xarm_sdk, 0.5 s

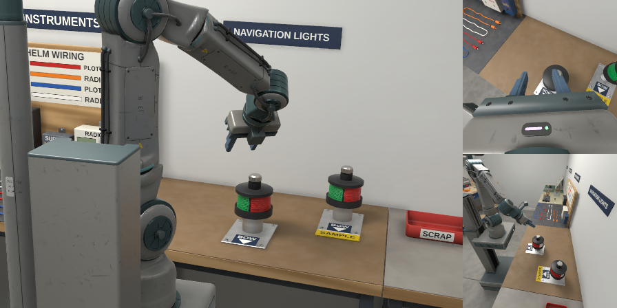R 420 -124 239, 61 35 -71, 51 -86 1, 50. Camera -878 -347 601, 94 18 -28, 20 -98 4
arm.set_servo_cartesian([419.6, -124.4, 239.0, 179.4, -44.7, 31.1])
arm.set_gripper_position(389)

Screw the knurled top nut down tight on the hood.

arm.set_servo_cartesian([416.3, -122.4, 239.9, 179.2, -47.7, 30.1])
